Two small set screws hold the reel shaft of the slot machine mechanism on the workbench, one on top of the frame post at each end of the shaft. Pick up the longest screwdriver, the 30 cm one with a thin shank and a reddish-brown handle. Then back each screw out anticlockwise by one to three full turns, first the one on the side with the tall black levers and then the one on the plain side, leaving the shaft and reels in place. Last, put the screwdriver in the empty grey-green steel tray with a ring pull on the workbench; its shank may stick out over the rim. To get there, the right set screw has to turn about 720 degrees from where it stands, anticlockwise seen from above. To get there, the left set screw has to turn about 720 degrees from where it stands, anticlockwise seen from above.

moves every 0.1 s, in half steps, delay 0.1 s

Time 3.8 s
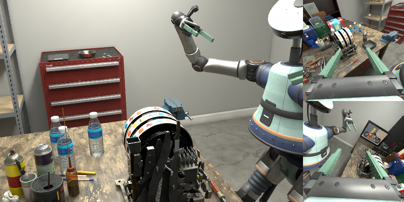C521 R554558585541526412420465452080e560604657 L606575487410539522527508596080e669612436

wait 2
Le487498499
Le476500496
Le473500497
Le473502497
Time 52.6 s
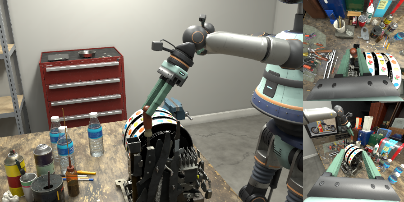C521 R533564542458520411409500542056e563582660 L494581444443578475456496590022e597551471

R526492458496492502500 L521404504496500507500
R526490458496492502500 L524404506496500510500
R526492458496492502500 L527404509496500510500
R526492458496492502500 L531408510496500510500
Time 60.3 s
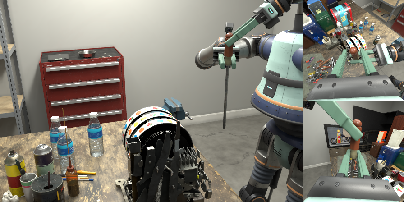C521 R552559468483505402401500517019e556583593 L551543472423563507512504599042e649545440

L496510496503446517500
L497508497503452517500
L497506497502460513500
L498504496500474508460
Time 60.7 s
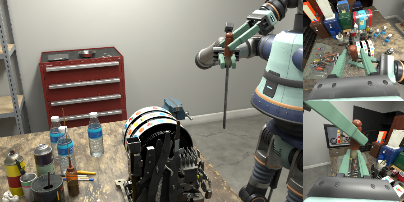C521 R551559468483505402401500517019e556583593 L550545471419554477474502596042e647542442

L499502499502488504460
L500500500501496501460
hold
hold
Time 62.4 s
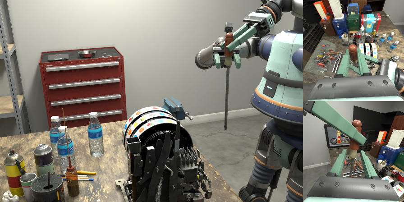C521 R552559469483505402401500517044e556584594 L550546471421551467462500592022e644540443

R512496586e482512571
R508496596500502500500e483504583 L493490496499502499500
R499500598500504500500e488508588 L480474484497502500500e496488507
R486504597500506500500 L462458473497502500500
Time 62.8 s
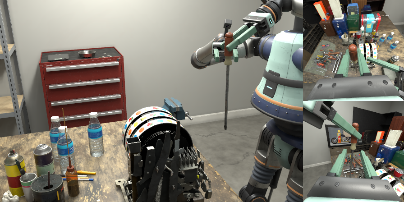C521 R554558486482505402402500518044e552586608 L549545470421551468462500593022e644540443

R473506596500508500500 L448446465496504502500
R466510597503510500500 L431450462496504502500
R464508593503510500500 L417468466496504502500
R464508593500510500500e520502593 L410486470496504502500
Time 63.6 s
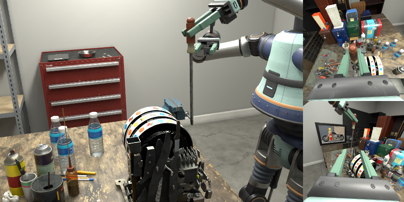C521 R542561528468505405405500532044e558589649 L519534457419550469466505594022e626535452

R479504554 L420548474504502487500
R489504529500504500500 L427558475504502484500
R495502511 L431562476502502483500
L439554481502502486500
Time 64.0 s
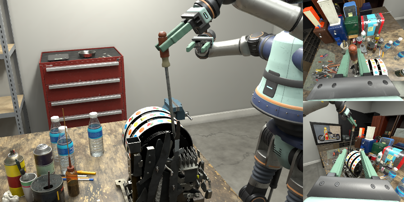C521 R537562541463505407407500537044e565588661 L501543451424558471468506595022e611538461

L456540486503502489500
L476524494
L491510497
hold
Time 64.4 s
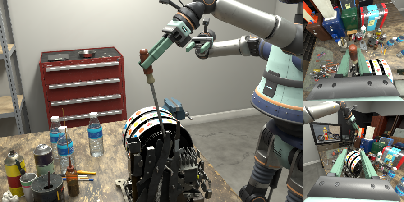C521 R537562541463505407407500537044e565588662 L492553447429565473470507595022e599542473

hold
hold
L497506500501498499500
L494514500
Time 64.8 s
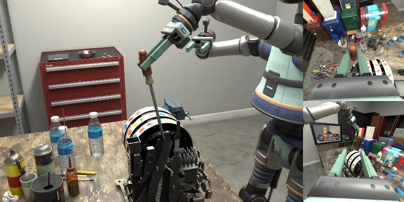C521 R537562541463505407407500537044e565588662 L491553447429565473470507595022e599542473

L493520502501500496500
L496520499
L497518500
L498512496
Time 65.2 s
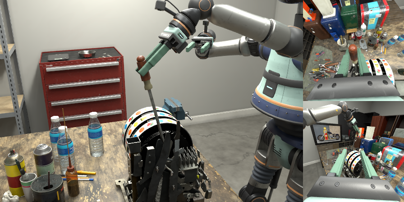C521 R537562541463505407407500537044e565588662 L490557447430567473470507595022e597544476

L500508497
L500506500
hold
hold
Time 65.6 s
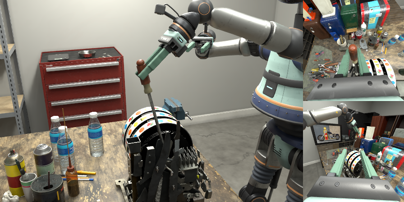C521 R537562541463505407407500537044e565588662 L490559447430567473470506595022e597545474

L501504501
L501506501500498500500
L503506497497486500500
L501506496496474499500
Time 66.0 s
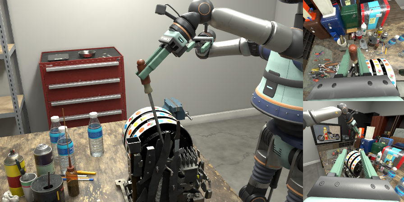C521 R537562541463505407407500537044e565588662 L490559447430566472468507595022e598545473

L501508496493468499500
L501506496493468499500
L501506496496480499500
hold
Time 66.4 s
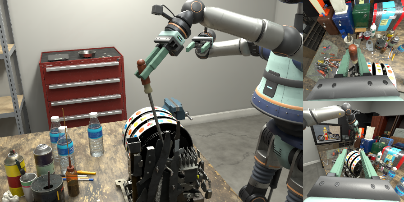C521 R537562541463505407407500537044e565588662 L490559446438564455449511585022e595544479

hold
L500506500506518497500
L497506503510538498500
L499504501510542498500
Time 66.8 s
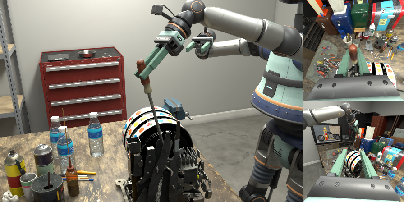C521 R537562541463505407407500537044e565588662 L490559446435565461456510589022e595544479

L499504501507532498500
L497504497499500499500
L500504494493472499500
L499504499497494500500
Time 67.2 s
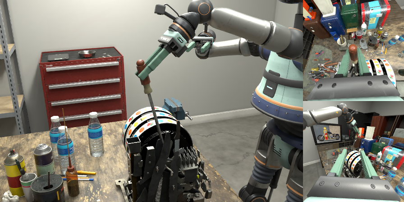C521 R537562541463505407407500537044e565588662 L490559446431566470466507594022e597545475

R500500500 L499504501506524500500
L500506494503506500500
L500506494494478500500
L499506501493486499500
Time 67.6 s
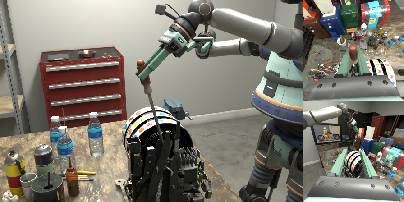C521 R537562541463505407407500537044e565588662 L490559446431566471466506594022e597545475

L499506501501508499500
L500506494504512498500
L501506496503506500500
hold
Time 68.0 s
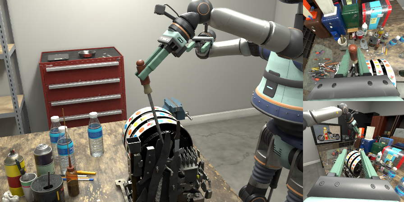C521 R537562541463505407407500537044e565588662 L490559446431567472468506594022e597545475

hold
L499502499499498499500
L499498501499496499500
L502498504
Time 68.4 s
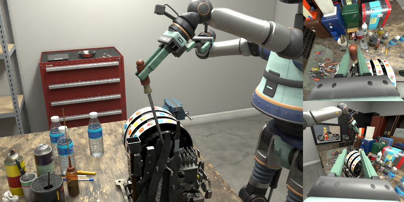C521 R537562541463505407407500537044e565588662 L490559446431567472467506594022e597545475

L503496506
L503498503500504500500
L501500501
L500502497500494500500
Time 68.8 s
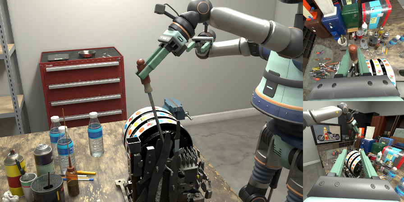C521 R537562541463505407407500537044e565588662 L490559447431567472468507594022e597545475

L500502497497486500500
L497502500500500500500
L497502500506516500500
L498502496503504500500
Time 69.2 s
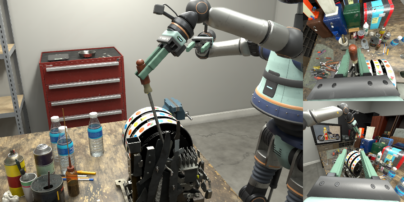C521 R537562541463505407407500537044e565588662 L490559447431567471467507594022e596545476

L500500494496484502500
L497500500497496500500
L496498502503516500500
L498500496501504501500
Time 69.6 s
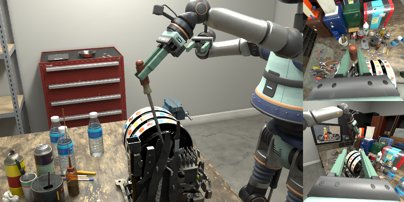C521 R537562541463505407407500537044e565588662 L489559447432567471467507594022e596545476

L500500494496484502500
L497502500496494502500
L496500502501514501500
L500502494501512501500
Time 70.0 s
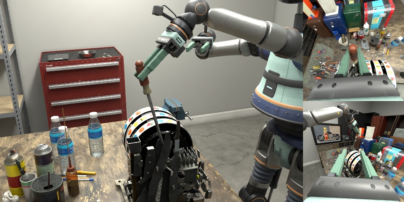C521 R537562541463505407407500537044e565588662 L489560446432567470466507594022e596545477

L501504496499498501500
L500504500
L499504501497498500500
hold
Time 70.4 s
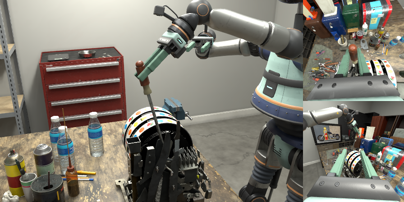C521 R537562541463505407407500537044e565588662 L489560446431566471467507594022e596545475

L500504497
hold
L501500499
L504498501499500501500
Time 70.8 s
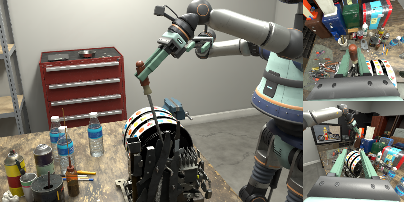C521 R537562541463505407407500537044e565588662 L489560446431566471467507594022e597545475

L506498500499504501500
L503498500500506500500
L503502500
L500506500497500500500
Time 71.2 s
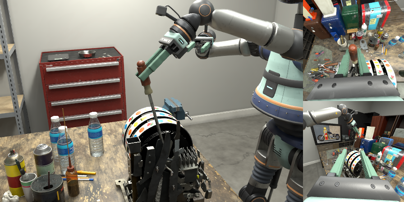C521 R537562541463505407407500537044e565588662 L490560446430566473468506595022e598545472

L490508493495492506500
L477512484493486510500
L471514481490482513500
L474512481489482512500
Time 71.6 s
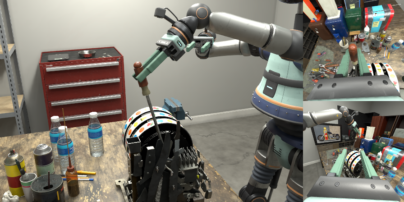C521 R537562541463505407407500537044e565588662 L487560444428561465461507592022e598546472

L485510486492488509500
hold
hold
hold
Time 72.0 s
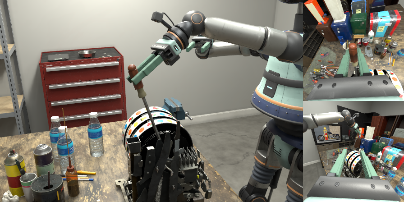C521 R537562541463505407407500537044e565588662 L485561442428555458455508589022e596547474

L497504500503512500500
L496500502506522500500
L499498499506518500500
L501498499503510500500
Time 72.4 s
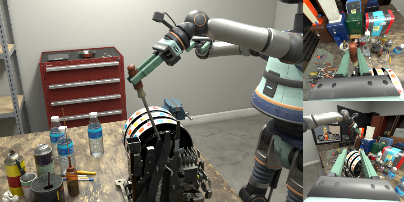C521 R537562541463505407407500537044e565588662 L485561443425557467463506593022e597548472

hold
hold
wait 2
L500498500499502499500
L500500500497498500500
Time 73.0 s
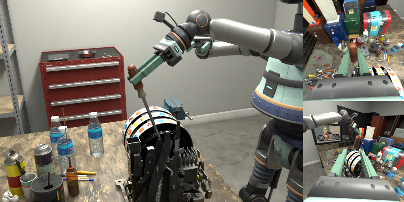C521 R537562541463505407407500537044e565588662 L485561443424557469466505594022e598548471

L499506499494488497500
L497510497491480497500
L493512496491478497500
L493512493504474504500
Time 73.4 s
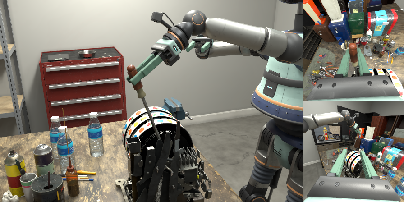C521 R537562541463505407407500537044e565588662 L484561443428556460457509590022e596548474

L496512493523464516500
L499510499539460526500
L500508503546458530500
L500508503539456531500
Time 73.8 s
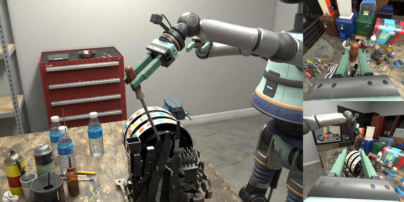C521 R537562541463505407407500537044e565588662 L484562441432555452437489577027e592549480

L503506503531452532500
L510506501515448534500
L516502498495442534500
L518500498483438536500
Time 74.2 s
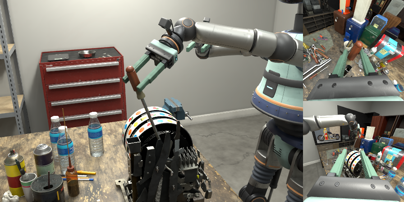C521 R537562541463505407407500537044e565588662 L486562440439547436421465550038e592549481

L520498505478448532500
L520498511479462525500
L512504508482484502500
L499512504487504474500
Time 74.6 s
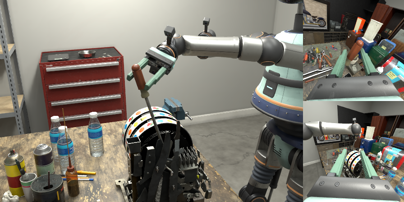C521 R537562541463505407407500537044e565588662 L490560440456522413414461533042e587554490

L492518500486516454500
L486520500481526444500
L486512498479530444500
L486512498480530445500
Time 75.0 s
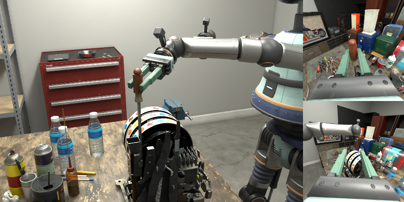C521 R537562541463505407407500537044e565588662 L488564440452527416413498549024e587555491

L490508499485520464500
L496502499492508485500
hold
L503498494
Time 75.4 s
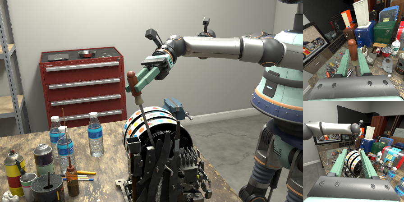C521 R537562541463505407407500537044e565588662 L486565440449531420421520558023e588554489

hold
L497490497504504501500
L494480497511510505500
L501466501509514508500e529454458
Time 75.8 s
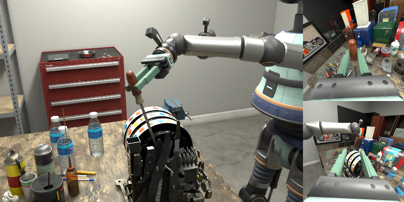C521 R537562541463505407407500537044e565588662 L485564439447533422422517560022e588554489

L513456510505516510500
L524450515504522507500
L532448519510534501500
L536458520515538490500
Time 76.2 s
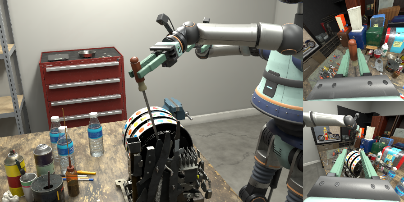C521 R537562541463505407407500537044e565588662 L489554441434533432431510572022e597542477

L537484522519536480500
L537516522520530470500
L540542519522522463500
L546558518523518458500
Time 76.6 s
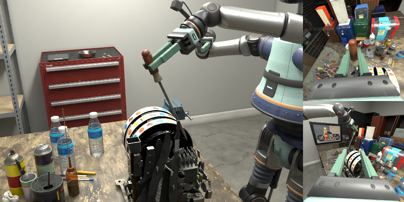C521 R537562541463505407407500537044e565588662 L497553446427553457453508588022e609537464

L549568518523516458500
L551576518523512458500
L556588520520508456500
L559598522518506454500
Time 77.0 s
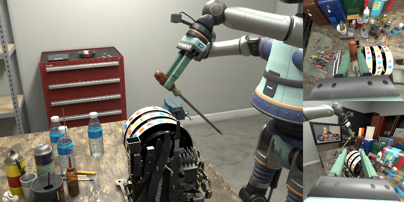C521 R537562541463505407407500537044e565588662 L508569450444579476465504594022e610540462

L560604521518504454500
L553606517518504454500
L540606513518504454500
L526596511516504460500
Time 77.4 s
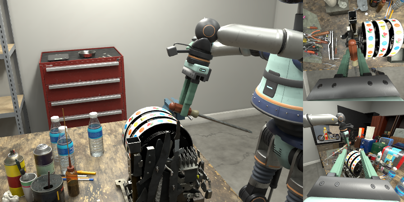C521 R537562541463505407407500537044e565588662 L519592454474596490470502595022e606546461

L511570505512502473500
L506538503507502484500
L503514500
L500502500
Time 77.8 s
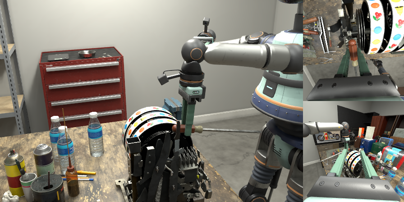C521 R537562541463505407407500537044e565588662 L522605455492600498472499596022e597555469

hold
hold
R505498486500498500504 L506484503496498510500
R509498470500496500500e482498475 L513468507494498521500
R516496457500496500500 L521456509492500529500
